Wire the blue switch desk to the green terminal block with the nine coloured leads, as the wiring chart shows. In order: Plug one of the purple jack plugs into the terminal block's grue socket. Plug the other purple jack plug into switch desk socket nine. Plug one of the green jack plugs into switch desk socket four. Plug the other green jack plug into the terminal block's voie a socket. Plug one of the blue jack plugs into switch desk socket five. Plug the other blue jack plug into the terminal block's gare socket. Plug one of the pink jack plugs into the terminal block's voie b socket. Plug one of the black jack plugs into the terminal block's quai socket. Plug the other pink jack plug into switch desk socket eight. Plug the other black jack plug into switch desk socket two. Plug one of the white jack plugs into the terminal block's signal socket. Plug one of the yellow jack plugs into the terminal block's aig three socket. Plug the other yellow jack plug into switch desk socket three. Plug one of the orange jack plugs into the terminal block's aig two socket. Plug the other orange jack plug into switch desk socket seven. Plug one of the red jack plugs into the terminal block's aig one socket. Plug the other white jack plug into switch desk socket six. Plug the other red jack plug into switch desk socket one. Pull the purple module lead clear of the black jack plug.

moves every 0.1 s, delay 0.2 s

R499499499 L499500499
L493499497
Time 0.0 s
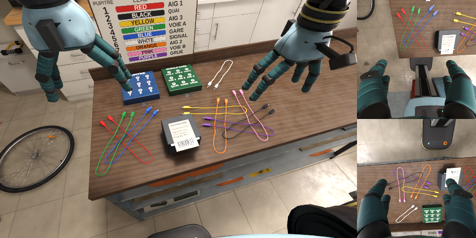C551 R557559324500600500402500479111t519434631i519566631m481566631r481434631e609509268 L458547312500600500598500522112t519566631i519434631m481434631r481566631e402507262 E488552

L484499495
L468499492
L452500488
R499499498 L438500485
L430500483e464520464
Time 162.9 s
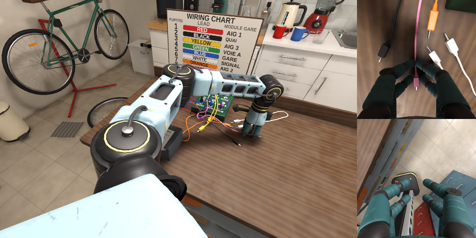C543 R607580199500600500518500402024t519480631i519520631m481520631r481480631e577539130 L573625364500600500535500594000t519505632i519490632m481486631r481513631e498558351 E566544

L499504499499500499500t500475483i500535475m500533480r500467480
L499503499t500473482i500538472m500535477r500465477
L499501500499500498500i500537473
L499497500
L498486501500500500500
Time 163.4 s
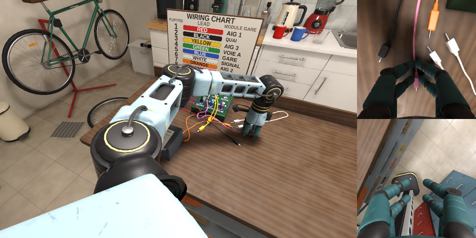C543 R607580199500600500518500402024t519480631i519520631m481520631r481480631e577539130 L573625364500600500535500594000t518504631i519492631m481489630r481511630e498558351 E566544

L496471502501501501500
L488453507502507504500
L479441513503515507500
L467440521505522510500
L458445528507527511500
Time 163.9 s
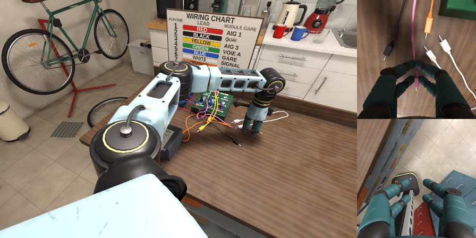C543 R607580199500600500518500402024t519480631i519520631m481520631r481480631e576539130 L572620364500600500535500594000t518503631i519492631m481489630r481511630e496556352 E566544

L451454532509531512500
L448462534510534513500
L446471534512535513500
L446477534514536512500
L446482533516537510500
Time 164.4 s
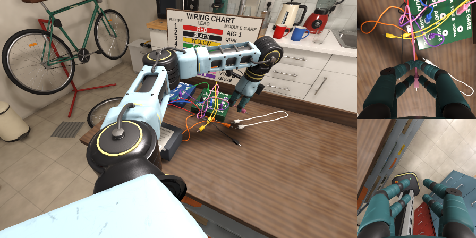C543 R607580199500600500518500402024t519480631i519520631m481520631r481480631e576539130 L555596376488598514569498572000t518503631i519492631m481489630r481511630e486549354 E566544

L445485532517538509500
L445488531518538507500
L445491531518538505500
L445493531518537503500
L445495533518537501500
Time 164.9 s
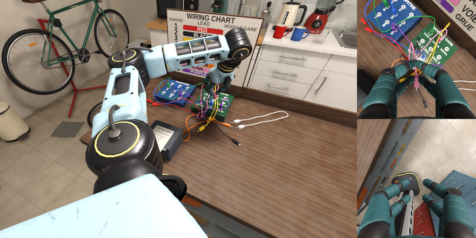C543 R607580199500600500518500402024t519480631i519520631m481520631r481480631e577539130 L532588391490590542597498525000t519503631i519492631m481489630r481511630e463549352 E566544

Re501500500 L445497536518537498500e431511453
L447499540517536497500e442513452
L455502548516535495500e460512462
L465507555515533493500e479513477
L473519557513530492500e494513492
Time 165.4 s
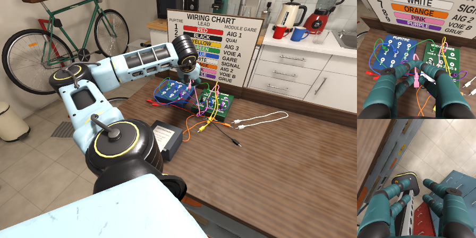C543 R608581199500600500518500402024t519480631i519520631m481520631r481480631e577540130 L511587407519577561596499471000t519503631i519492631m481489630r481511630e434554336 E566544

L477530553511525492500e504515502
L478539539509517493500
L480540524507510495500
L485536511
L492528504i500536474
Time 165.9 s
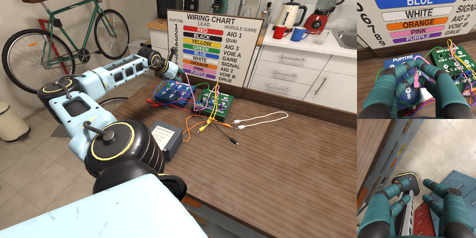C543 R608581199500600500518500402024t519480631i519520631m481520631r481480631e577540130 L501594427550564558576499436000t519503631i519492631m481489630r481511630e430559332 E566544

L497518501
L499509500
L499504499
hold
hold
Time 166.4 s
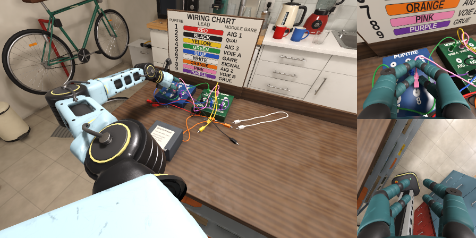C543 R608581199500600500518500402024t519480631i519520631m481520631r481480631e577540130 L497607431555560558572500431000t519503631i519492631m481489630r481511630e432562332 E566544

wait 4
L500498499
hold
hold
hold
L499500498501500499500
L498501497502500498500
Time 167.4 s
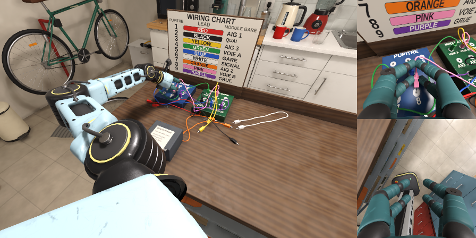C543 R608581199500600500518500402024t519480631i519520631m481520631r481480631e577540130 L497607431555560558573500431000t519503631i519492631m481489630r481511630e432562332 E566544

L498502496502500498500
L498502497
L499502497
L498503497
L497503497
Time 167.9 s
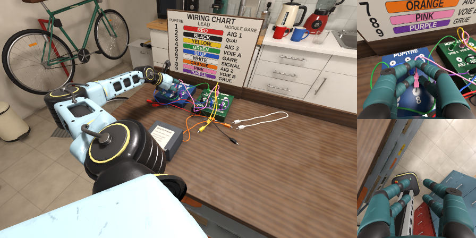C543 R608581199500600500518500402024t519480631i519520631m481520631r481480631e577540130 L496608431556558559573500431000t519503631i519492631m481489630r481511630e431563331 E566544

L496502496
L495500494
L494499493
L491499491
L490500491
